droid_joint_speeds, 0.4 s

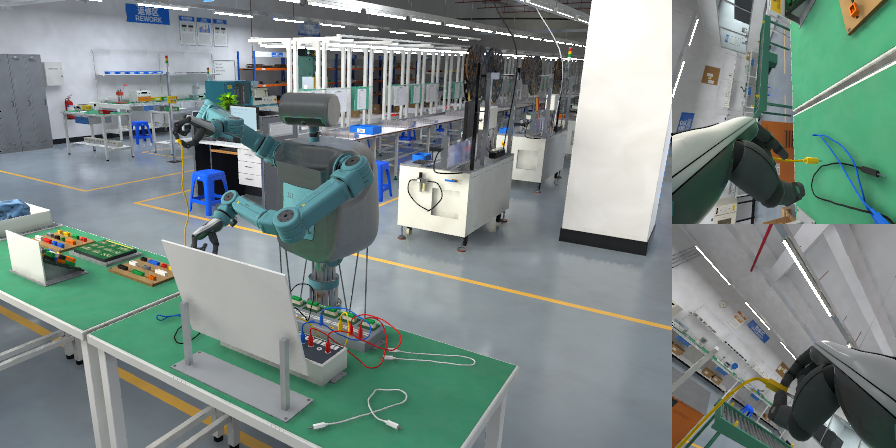R joints 131 26 -102 114 30 -83 98, 558 -59 598, 82 0 -57, 57 0 82, 1, tips 18 34 106, 19 56 108, 7 45 63. L joints 65 -1 -80 89 10 -98 39, 499 -35 196, 28 47 -84, -88 47 -3, 24, tips 15 -20 124, 15 -74 125, 6 -43 74. Torso joints 381. Base. Camera 1275 1563 832, -62 -73 -28, -76 65 1

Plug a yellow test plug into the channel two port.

[-0.09, -0.11, -0.04, 0.02, -0.10, -0.11, 0.11, 1.00, 0.000, 0.000, 0.000, 0.000, 0.000, 0.000, 0.000, 0.000, 0.000, 0.15, -0.03, -0.05, -0.21, 0.15, 0.15, -0.09, 0.75, 0.000, 0.000, 0.000, 0.000, 0.000, 0.000, 0.000, 0.000, 0.000, -0.004, 0.000, 0.000, 0.000]
